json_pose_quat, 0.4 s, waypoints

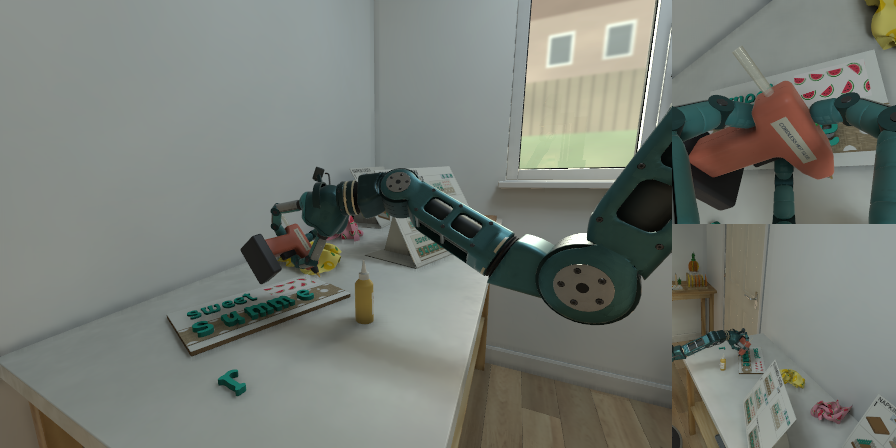R 665 108 130, 74 15 -65, -44 -62 -64, 48, tips 0 -31 138, 28 16 142, -29 17 144. Base. Camera 153 463 287, 72 -67 -19, -68 -73 -3
{"arm": {"position": [0.665, 0.108, 0.130], "rotation": [0.238, -0.833, 0.363, -0.342], "gripper": 0.048, "thumb": [0.000, -0.031, 0.138], "index": [0.028, 0.016, 0.142], "middle": [-0.029, 0.017, 0.144]}, "base": [0.000, 0.000, 0.000]}

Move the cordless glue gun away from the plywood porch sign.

{"arm": {"position": [0.554, 0.135, 0.147], "rotation": [0.125, -0.839, 0.401, -0.346], "gripper": 0.033, "thumb": [0.000, -0.026, 0.136], "index": [0.026, 0.010, 0.140], "middle": [-0.027, 0.010, 0.141]}}
